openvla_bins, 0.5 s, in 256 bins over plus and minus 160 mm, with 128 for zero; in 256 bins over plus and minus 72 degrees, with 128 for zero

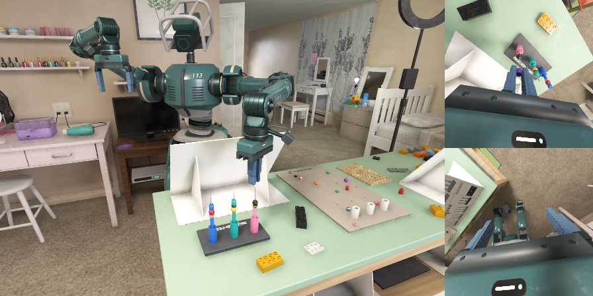R -400 -223 898, 1 94 35, -98 -7 21, 110. L 90 86 674, 1 94 35, -65 27 -71, 12. Base. Camera 504, -1 -94 -35

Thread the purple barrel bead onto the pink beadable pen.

128 128 128 128 128 128 255 130 131 127 128 128 128 1 128 128 128
